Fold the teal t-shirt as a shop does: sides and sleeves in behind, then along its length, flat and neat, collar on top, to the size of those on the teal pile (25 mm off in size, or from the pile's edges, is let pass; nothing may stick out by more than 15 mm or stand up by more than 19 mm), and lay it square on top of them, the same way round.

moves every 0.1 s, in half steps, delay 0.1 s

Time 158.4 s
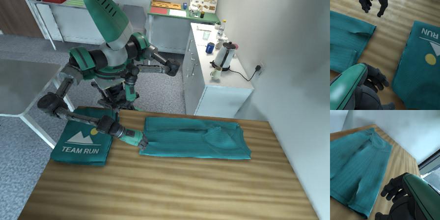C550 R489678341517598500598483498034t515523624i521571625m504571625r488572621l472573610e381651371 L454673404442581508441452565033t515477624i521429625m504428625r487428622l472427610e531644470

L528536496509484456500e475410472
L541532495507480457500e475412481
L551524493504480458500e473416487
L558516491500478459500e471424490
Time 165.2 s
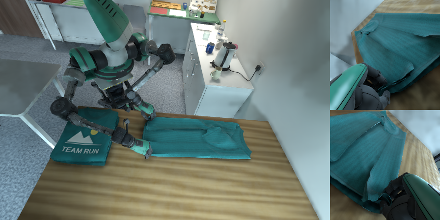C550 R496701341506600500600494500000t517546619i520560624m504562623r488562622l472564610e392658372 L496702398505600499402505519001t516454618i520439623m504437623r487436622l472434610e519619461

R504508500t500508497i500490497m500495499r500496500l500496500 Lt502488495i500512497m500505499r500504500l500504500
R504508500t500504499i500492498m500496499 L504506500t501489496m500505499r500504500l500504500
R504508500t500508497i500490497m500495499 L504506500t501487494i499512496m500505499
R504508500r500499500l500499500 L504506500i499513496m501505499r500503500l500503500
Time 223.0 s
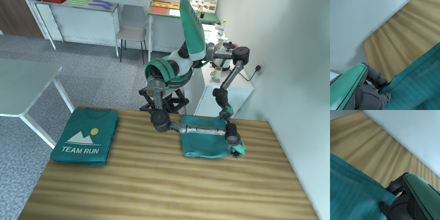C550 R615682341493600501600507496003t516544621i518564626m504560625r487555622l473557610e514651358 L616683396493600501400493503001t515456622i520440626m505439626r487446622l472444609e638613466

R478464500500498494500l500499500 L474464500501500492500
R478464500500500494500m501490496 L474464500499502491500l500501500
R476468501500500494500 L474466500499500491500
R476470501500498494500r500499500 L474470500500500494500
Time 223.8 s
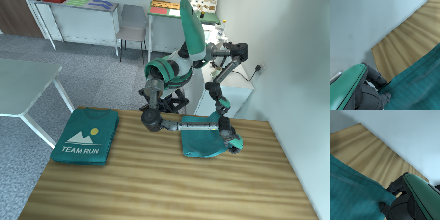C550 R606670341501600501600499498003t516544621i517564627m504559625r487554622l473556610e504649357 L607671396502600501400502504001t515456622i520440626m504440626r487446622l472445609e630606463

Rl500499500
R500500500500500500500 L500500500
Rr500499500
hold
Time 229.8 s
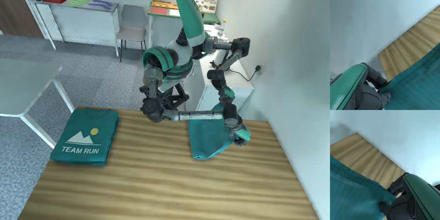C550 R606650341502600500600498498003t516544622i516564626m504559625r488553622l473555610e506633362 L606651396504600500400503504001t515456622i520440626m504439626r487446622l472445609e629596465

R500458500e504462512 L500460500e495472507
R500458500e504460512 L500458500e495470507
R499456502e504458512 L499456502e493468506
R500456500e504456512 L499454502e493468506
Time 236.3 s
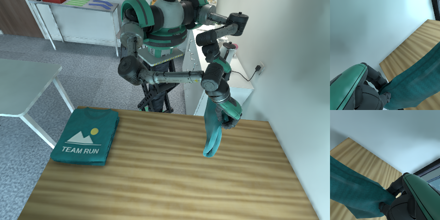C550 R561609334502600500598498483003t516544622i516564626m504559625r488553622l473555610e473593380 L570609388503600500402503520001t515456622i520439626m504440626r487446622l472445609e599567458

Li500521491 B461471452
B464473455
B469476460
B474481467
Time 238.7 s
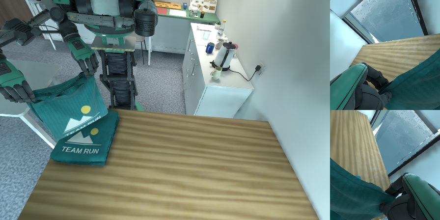C550 R383609351502600499572498430002t514543623i517561626m503557626r488551622l472553610e336593438 L421609391503600498430503572001t517456622i522440626m504440626r487446622l472445609e484567431

B489476473
B491482480
R505500498502500501500 B494489487
hold
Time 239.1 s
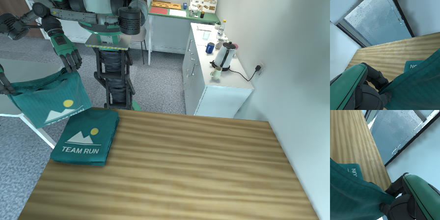C550 R365609357502600499567498426002t514543623i517561626m503557626r488551622l472553610e324593448 L405609395503600498435504576001t517456622i522440626m504440626r487446622l472445609e472567432

hold
hold
hold
hold
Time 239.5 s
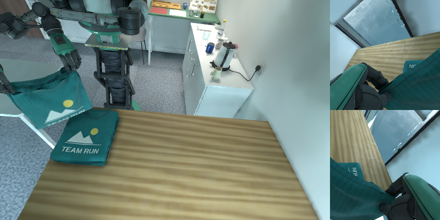C550 R367609357501600500567499426002t514543623i517561626m503557626r488551622l472553610e324593448 L407609395502600498435503576001t517456622i522440626m504440626r487446622l472445609e472567432

L494498504500500500500
hold
hold
R502498501
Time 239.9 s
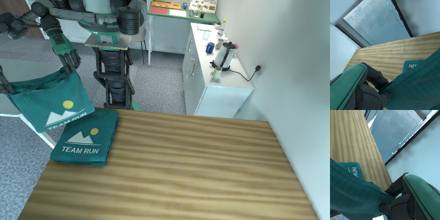C550 R366609358502600499567498426002t514543623i517561626m503557626r488551622l472553610e324593448 L406609395503600498435503576001t517456622i522440626m504440626r487446622l472445609e472567432

hold
hold
hold
hold
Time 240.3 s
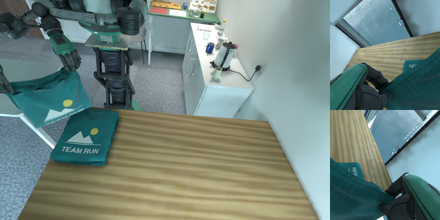C550 R366609358501600499567499426002t514543623i517561626m503557626r488551622l472553610e324593448 L406609395502600498435503576001t517456622i522440626m504440626r487446622l472445609e472567432

hold
hold
hold
hold
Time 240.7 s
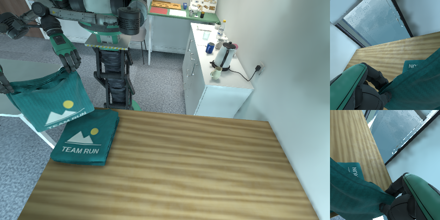C550 R366609358501600499567499426002t514543623i517561626m503557626r488551622l472553610e324593448 L406609395502600498435503576001t517456622i522440626m504440626r487446622l472445609e472567432

hold
hold
hold
hold
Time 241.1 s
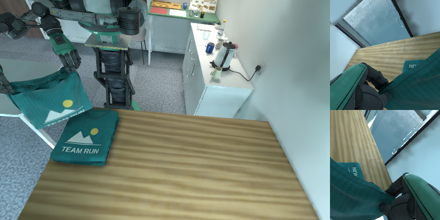C550 R366609358501600499567499426002t514543623i517561626m503557626r488551622l472553610e324593448 L406609395502600498435503576001t517456622i522440626m504440626r487446622l472445609e472567432

hold
hold
hold
hold
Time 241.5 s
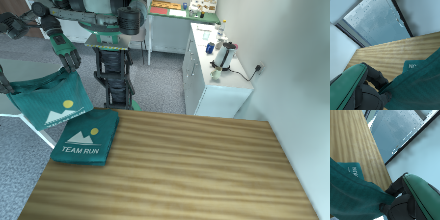C550 R366609358501600499567499426002t514543623i517561626m503557626r488551622l472553610e324593448 L406609395502600498435503576001t517456622i522440626m504440626r487446622l472445609e472567432

hold
hold
hold
hold
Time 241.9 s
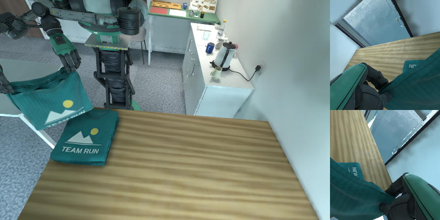C550 R366609358501600499567499426002t514543623i517561626m503557626r488551622l472553610e324593448 L406609395502600498435503576001t517456622i522440626m504440626r487446622l472445609e472567432

hold
hold
hold
hold
hold
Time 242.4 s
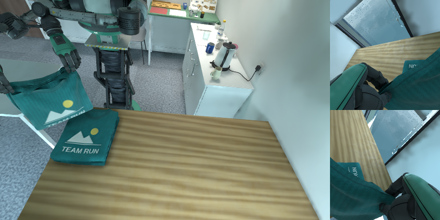C550 R366609358501600499567499426002t514543623i517561626m503557626r488551622l472553610e324593448 L406609395502600498435503576001t517456622i522440626m504440626r487446622l472445609e472567432

hold
hold
R502500496498504499500 L506500492500502500500
R506500492496510498500 L514500482499504502500e513484501
R507502488496512498500 L519500475497506501500e523476503
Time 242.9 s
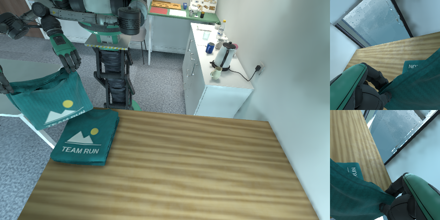C550 R366609357502600498565497424002t514543623i517561626m503557626r488551622l472553610e324593448 L407609393502600498436503576001t517456622i522440626m504440626r487446622l472445609e473566432

R508502486496510498500 L520500472498508499500e522468505
R507504483498510499500 L521500470499510497500e517470505
R508502481498512499500 L523500466499512497500e522478505
R509504482496514498500 L523502464496512498500
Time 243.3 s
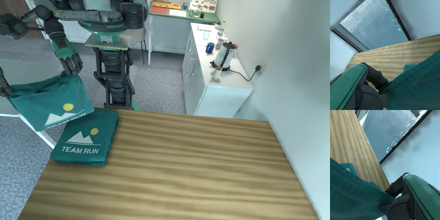C550 R368610353503600497559496419002t514543623i516561627m503557626r488551622l472553610e326594447 L411610387503600497441504581001t517456622i522440626m504440626r487446622l472445609e477561432

R510502480496514498500 L524500462496514498500
R512504481496514498500 L527500461496514498500
R513502479496514498500 L527502459496514498500
R513502479496514500500 L529502456496514498500
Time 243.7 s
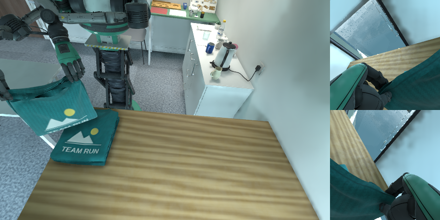C550 R370610349504600494551493414002t514543623i516561627m503557626r488551622l472553610e328594446 L416610379503600494449507586001t518456622i522440626m504440626r487446622l472445609e482561433

R511502479496516500500 L527502455496516498500
R511504479496516498500 L528502453496516498500
R514504477494516498500 L528502453496516498500
R515504478494516498500 L528502453496516498500
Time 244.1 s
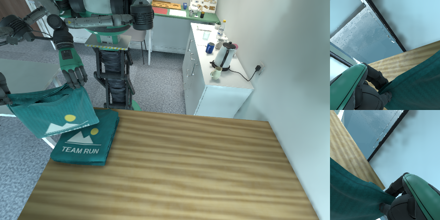C550 R373611344504600491541490409002t514543623i516562627m503557626r488551622l472553610e331594444 L422611369504600491459509591001t518456622i522440626m504440626r487446622l472445609e487562433

R515504478496516500500 L529502451494516498500
R515504478496516500500 L527502450494516498500
R515504478496518498500 L527502450496516498500
R515504478494518498500 L527502450496516498500
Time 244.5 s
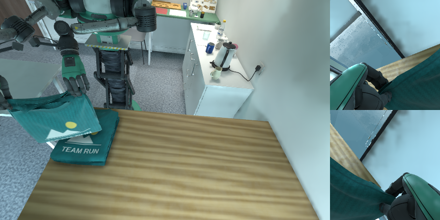C550 R376612339504599488530487405002t514543623i516562627m503557626r488551622l472553610e335594442 L427612358504599488470512595001t518456622i522440626m504440626r487446622l472445609e491564434

R515504478494516500500 L526502452496516498500
R515504480496516500500 L526502452496516500500
R517502481496516500500 L525500454496516500500
R517502481496516500500 L523500453494516500500
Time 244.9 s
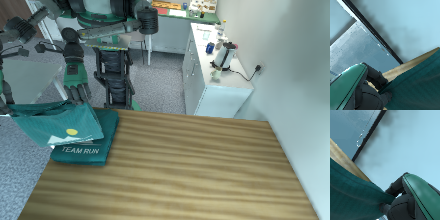C550 R379613335503599485519485403002t514543623i516562627m503557626r488551622l472553610e339594440 L433612348503599486481515597001t518456622i522440626m504440626r487446622l472445609e493566434

R517502481496514500500 L521500455494514498500
R516504483496514500500 L522502457496514498500
R514502482496514500500 L519500460496514500500
R513502484496514500500 L518500462496512500500e498502499
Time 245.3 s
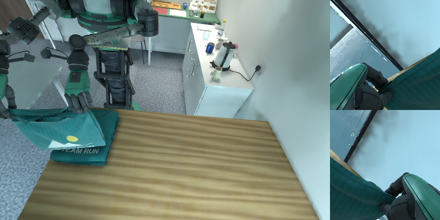C550 R382614331501598482509482402002t514543623i516562627m503557626r488551622l472553610e344593438 L437613339502598483491518598001t518456622i522440626m504440626r487446622l472445609e493568434

R512502486496512500500 L517500464496512500500
R514502486496510500500 L516500467496510500500
R512502487498510499500 L514502471498510499500
R511500489498510499500 L511500472498508499500
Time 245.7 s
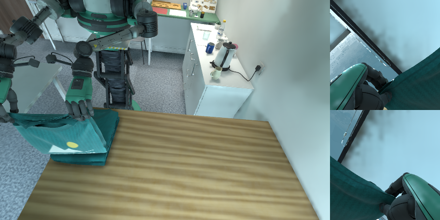C550 R385615328500598480502480402002t514543623i516562627m503557626r488551622l472553610e349591437 L440613332500598480498520598001t518456622i522440626m504440626r487446622l472445609e491569434

R508502490497508501500 L512500477497508501500
R507502494497506501500 L507500488
L504498495498502499500
hold
